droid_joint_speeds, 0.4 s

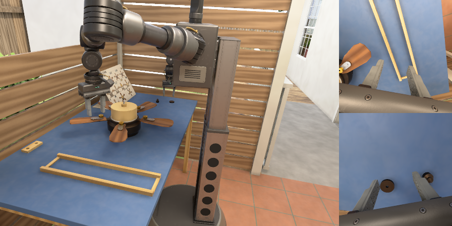R joints 72 95 -126 106 -37 -11 -7, 196 -606 842, 0 1 -100, 98 21 0, 68. L joints 114 52 -120 126 -73 6 -61, 424 349 1067, 0 0 -100, 65 76 0, 48. Torso joints 841. Base. Camera 80 1183 1436, 5 -92 -39, -100 -8 6

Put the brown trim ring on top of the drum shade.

[-0.27, -0.21, -0.25, -0.53, 0.54, 0.35, -0.09, 0.38, 0.00, 0.00, 0.00, 0.00, 0.00, 0.00, 0.00, 0.56, 0.000, 0.000, 0.000, 0.000]
